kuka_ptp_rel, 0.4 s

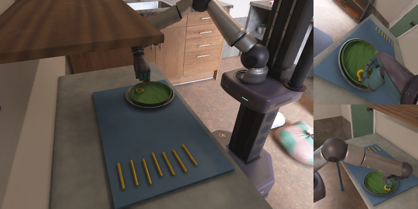R joints 60 54 32 70 7 80 -121, 484 -266 53, 0 0 -100, 12 99 0, 0, tips 17 36 106, 19 50 108, 7 44 69, -10 41 62, -21 40 56. Torso joints 554. Base. Camera 842 590 586, -36 -73 -59, -90 44 -1

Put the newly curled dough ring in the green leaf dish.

PTP_REL {A1 -0.77, A2 1.42, A3 -0.20, A4 2.22, A5 -0.22, A6 -3.76, A7 -0.29}
